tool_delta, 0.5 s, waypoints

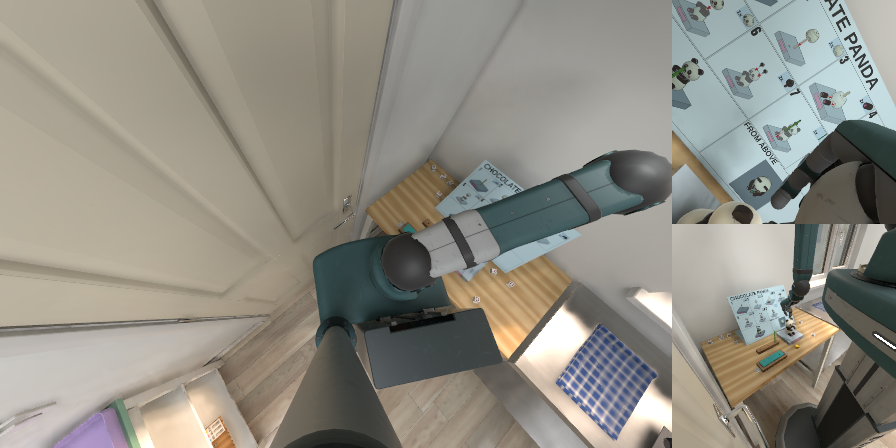R 588 859 232, 19 96 -20, 80 -3 60, 6, tips 15 32 124, 15 62 126, 6 44 74. Base. Camera 1027, 0 93 36, 100 0 0

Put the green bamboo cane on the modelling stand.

R501499497502502502502t500497500i500503500m500500500 B500500500
